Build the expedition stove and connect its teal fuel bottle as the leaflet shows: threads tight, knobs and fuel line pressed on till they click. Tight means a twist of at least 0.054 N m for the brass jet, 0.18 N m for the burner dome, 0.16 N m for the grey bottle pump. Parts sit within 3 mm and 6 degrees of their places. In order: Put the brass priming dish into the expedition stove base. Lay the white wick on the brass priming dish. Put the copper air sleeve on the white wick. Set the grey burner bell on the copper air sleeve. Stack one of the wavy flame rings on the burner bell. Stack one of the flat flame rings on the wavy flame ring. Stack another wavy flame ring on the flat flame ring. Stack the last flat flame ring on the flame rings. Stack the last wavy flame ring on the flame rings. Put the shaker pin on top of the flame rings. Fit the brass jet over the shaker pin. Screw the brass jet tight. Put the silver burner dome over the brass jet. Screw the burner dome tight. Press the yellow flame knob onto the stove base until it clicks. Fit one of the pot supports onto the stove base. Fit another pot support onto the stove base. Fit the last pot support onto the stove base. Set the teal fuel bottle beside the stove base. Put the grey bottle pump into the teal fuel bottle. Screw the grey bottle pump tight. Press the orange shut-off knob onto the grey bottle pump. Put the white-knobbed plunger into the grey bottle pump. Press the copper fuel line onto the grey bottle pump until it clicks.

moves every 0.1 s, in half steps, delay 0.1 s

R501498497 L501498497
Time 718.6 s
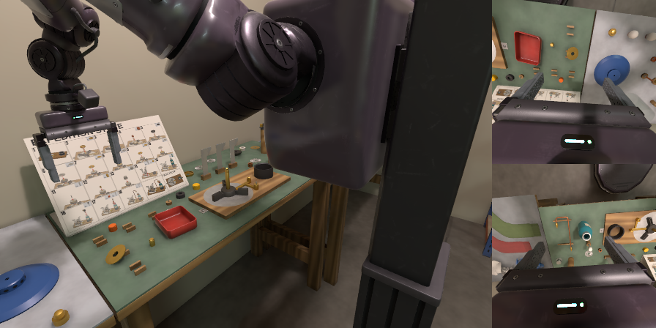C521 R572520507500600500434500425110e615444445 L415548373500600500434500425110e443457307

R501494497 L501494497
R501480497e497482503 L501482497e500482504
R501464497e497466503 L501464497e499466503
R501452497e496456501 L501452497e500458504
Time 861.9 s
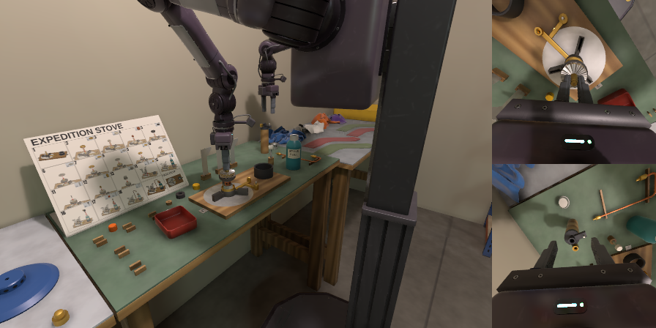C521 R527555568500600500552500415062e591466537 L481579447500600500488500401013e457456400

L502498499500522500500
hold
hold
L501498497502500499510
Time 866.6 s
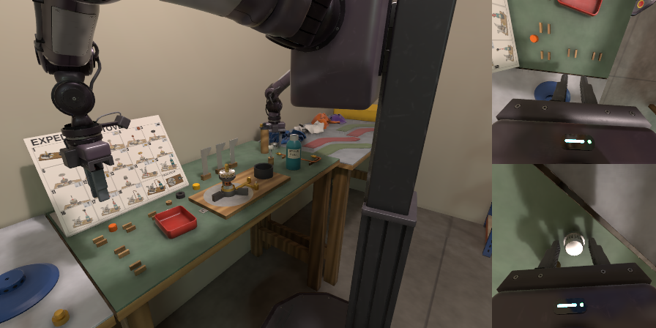C521 R536604582500600500600500502052e577488538 L417565374500600500578500437022e463469323

hold
R502498499500500500460
R502498499500500500464
hold
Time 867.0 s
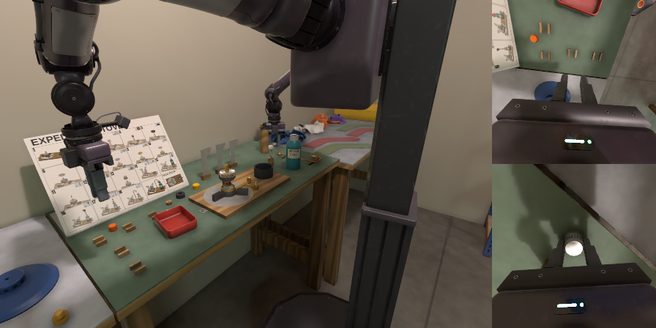C521 R536604583500600500600500502033e577489538 L417565374500600500578500437022e463469323

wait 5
R502496499
hold
R502498499
hold
hold
R502484499
R503466497
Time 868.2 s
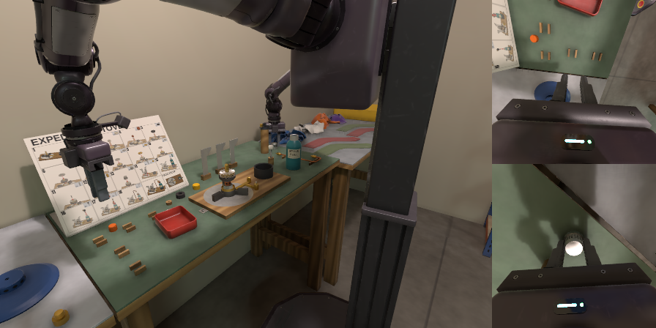C521 R536604583500600500600500502033e577489538 L417565374500600500578500437022e463469323

R503434486500496500500
R505408473500492500500
R504394466500490500500
R505394464498488501500
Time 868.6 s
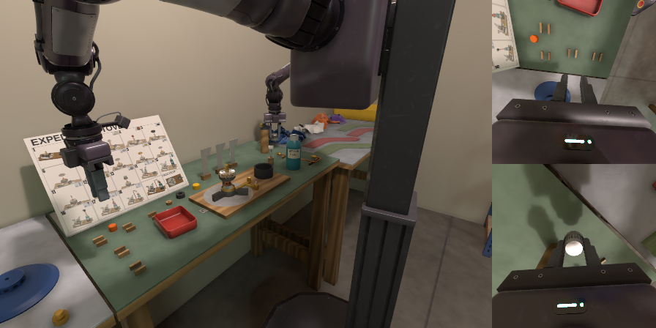C521 R536588579500600501600500506033e585481539 L417565374500600500578500437022e463469323

R505398456498484501500e547462493
R504408443499480498500 Le497504503
R505424428499474498500
R506444414499470498500
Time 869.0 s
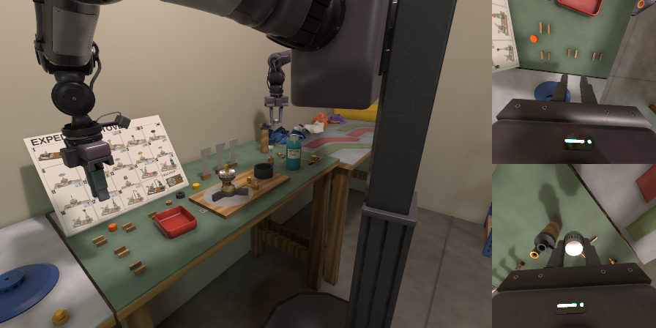C521 R536567568500600501598500520033e598474537 L417565374500600500578500437022e463469323

R502470405500466500500
R500494399498462501500
R497504396497462499500e504496499
R495504397499462498500e494492502
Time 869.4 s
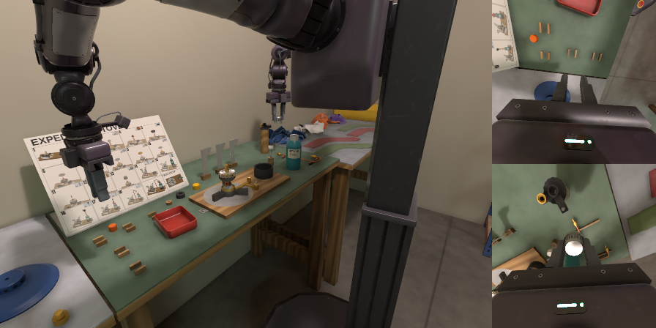C521 R537561547500600501589500545033e607475535 L417565374500600500578500437022e463469323

R491504398500462500500
R488504400498464501500
R483504404498464501500 L502498499
R479504405498462501500
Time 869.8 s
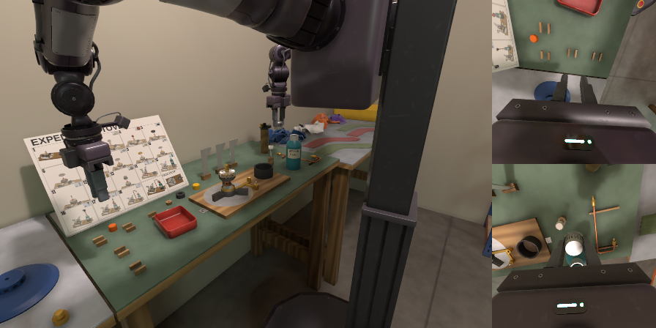C521 R534563525500600501573500569033e604474535 L417565374500600500578500437022e463469323

R475504407498462501500e432480513
R472504408500462500500
R466504410500462500500
R460504412498464501500
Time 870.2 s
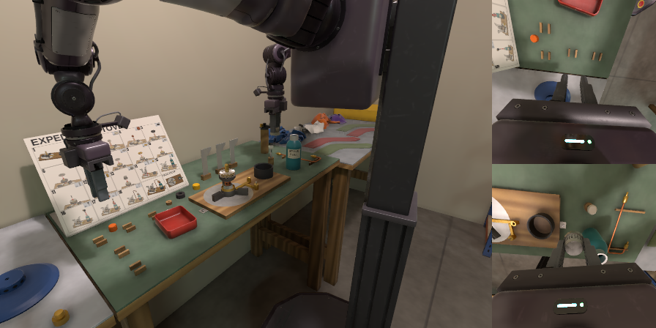C521 R528564504500600501549499587033e590470538 L416565374500600500578500437022e463469323

R455502414498464501500
R454502417500462500500
R450504418500462500500e384492471
R444504421498464501500e388492459
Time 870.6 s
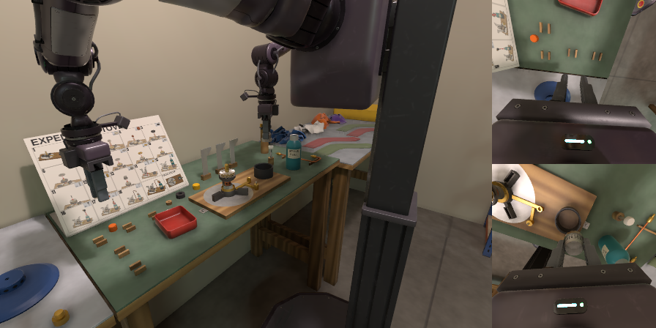C521 R517565485501600500522499598033e565468536 L416565374500600500578500437022e463469323

R439502423498464501500
R437502423499462503500
R435504424501462502500
R432502427500464500500
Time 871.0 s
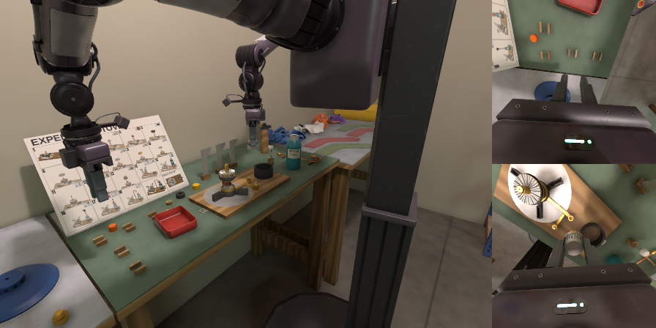C521 R502566468500600500493500600033e541468526 L416565374500600500578500437022e463469323

R430502428498464501500
R431504430499464503500
R439502440501468502500
R453500454500468500500e459494443
